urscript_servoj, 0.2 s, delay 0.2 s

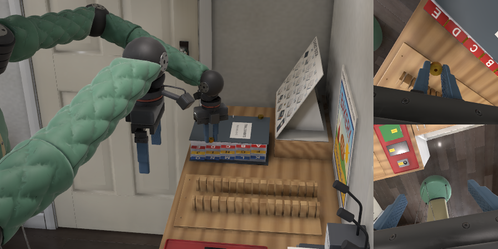R joints 97 48 -82 122 -79 98 -104, 625 -146 488, 0 0 -100, 0 -100 0, 110. L joints 62 76 -81 102 80 -73 143, 669 579 134, 0 0 -100, 90 44 0, 20. Torso joints 818. Base. Camera 869 -1155 1081, -14 88 -46, 99 15 -2
servoj([1.6969, 0.8317, -1.4383, 2.1367, -1.3827, 1.7132, -1.8171]) # right
rq_move(0) # right
servoj([1.0886, 1.3299, -1.4212, 1.7790, 1.3882, -1.2781, 2.4929]) # left
rq_move(208) # left
set_torso([0.818])
set_base([0.000, 0.000, 0.0000])

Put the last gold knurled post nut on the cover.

servoj([1.6985, 0.8328, -1.4371, 2.1359, -1.3803, 1.7146, -1.8185]) # right
servoj([1.1186, 1.3463, -1.4314, 1.5277, 1.4761, -1.2591, 2.5865]) # left
rq_move(254) # left
set_torso([0.817])
